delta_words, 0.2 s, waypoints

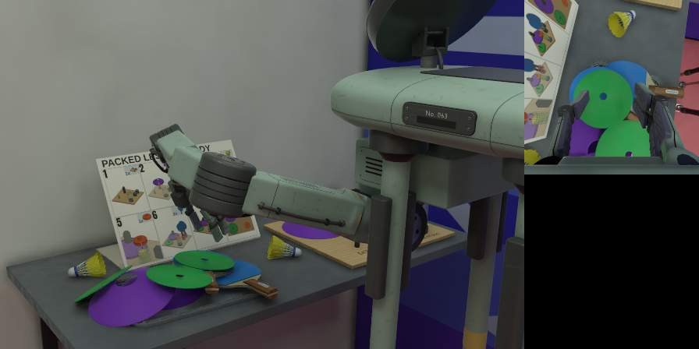R -127 506 1403, 30 90 31, 73 -1 -68, 72. Base. Camera 643, 0 26 97, 100 0 0

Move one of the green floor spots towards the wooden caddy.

R left 39 up 7 near 41 tipaway 1 ccw 13 tipright 1 B500500500
